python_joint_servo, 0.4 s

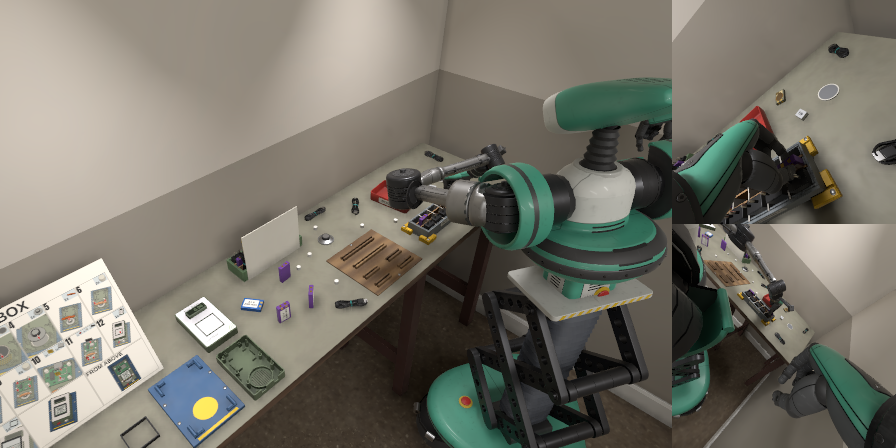R joints 135 122 -71 138 -49 101 166, 211 -331 322, 1 0 -100, 71 71 0, 3, tips 15 34 124, 16 60 125, 6 43 74, -10 40 66, -22 39 60. L joints 79 32 -85 113 36 -104 106, 489 77 63, 3 2 -100, -86 -52 -3, 1, tips 16 -36 124, 16 -58 125, 7 -45 63, -10 -43 56, -22 -42 51. Torso joints 223. Base. Camera -658 815 964, 76 -21 -62, -27 -96 0
right.servo_j([2.352, 2.135, -1.241, 2.413, -0.856, 1.756, 2.896])
right.gripper.move(0.003)
right.move_thumb(0.015, 0.034, 0.124)
right.move_index(0.016, 0.060, 0.125)
right.move_middle(0.006, 0.043, 0.074)
right.move_ring(-0.010, 0.040, 0.066)
right.move_little(-0.022, 0.039, 0.060)
left.servo_j([1.384, 0.558, -1.486, 1.971, 0.624, -1.821, 1.847])
left.gripper.move(0.001)
left.move_thumb(0.016, -0.036, 0.124)
left.move_index(0.016, -0.058, 0.125)
left.move_middle(0.007, -0.045, 0.063)
left.move_ring(-0.010, -0.043, 0.056)
left.move_little(-0.022, -0.042, 0.051)
torso.move(0.223)
base.move(0.000, 0.000, 0.000)

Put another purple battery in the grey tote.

right.move_thumb(0.015, 0.034, 0.125)
right.move_middle(0.007, 0.043, 0.074)
right.move_little(-0.021, 0.039, 0.060)
left.gripper.move(0.005)
left.move_thumb(0.016, -0.032, 0.124)
left.move_index(0.016, -0.060, 0.125)
left.move_ring(-0.010, -0.043, 0.055)
